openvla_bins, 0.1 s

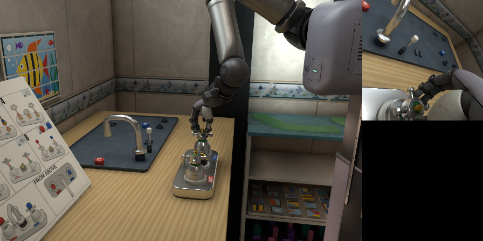R 57 30 935, -3 96 27, -60 -23 77, 24, tips 12 21 104, 20 58 105, 5 58 105, -9 36 46. Base. Camera 396, 1 -96 -29

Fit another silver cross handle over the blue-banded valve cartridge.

129 129 128 128 128 128 28 128 128 128 128 128 128 128 128 128 128 128 128 128 128 128
